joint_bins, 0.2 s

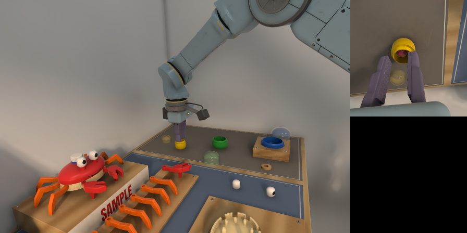R joints 12 47 -7 77 -12 67 -39, 645 -175 40, -1 0 -100, 0 100 0, 25. Torso joints 396. Camera 347 394 303, 45 -84 -29, -89 -46 -6

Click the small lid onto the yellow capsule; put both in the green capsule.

127 127 128 126 126 132 128 177 128
